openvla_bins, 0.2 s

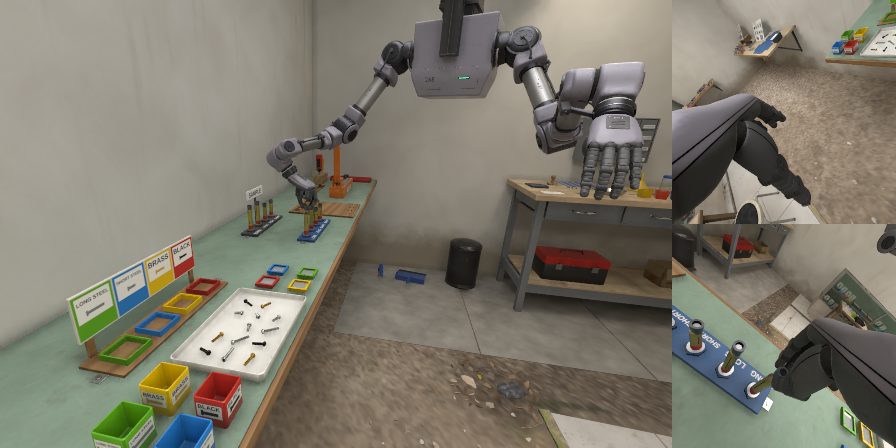R -121 -75 1292, -1 95 32, 100 4 -9, 12, tips 15 32 124, 21 59 126, 5 60 125, -12 42 58, -28 39 53. L 494 -74 621, -2 95 31, 53 -25 81, 96, tips 15 12 123, 26 -105 124, 5 -106 125, -16 -106 122, -40 -102 103. Base. Camera 464, 2 -95 -31

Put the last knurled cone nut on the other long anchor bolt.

128 134 130 128 128 128 0 127 127 128 128 128 128 128 128 128 128 128 128 128 128 128 128 128 128 128 128 128 255 128 128 128 128 128 128 128 128 128 128 128 128 128 128 128 128 128 128
